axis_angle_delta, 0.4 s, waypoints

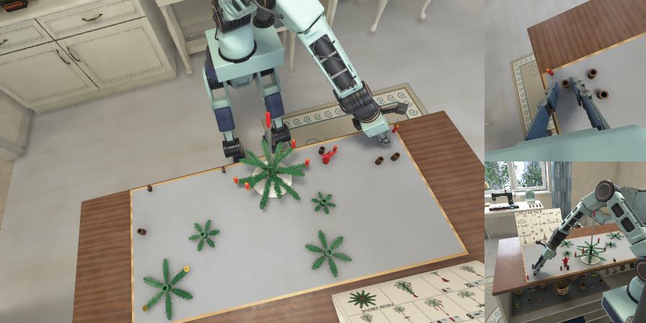R 494 396 58, 8 56 -82, 99 -15 0, 34. Camera 842 -82 849, -44 -1 -90, 23 97 -13

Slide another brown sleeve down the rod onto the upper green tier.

position: 0.2 1.2 -1.4; rotation: -0.31 0.14 -0.94 0.5
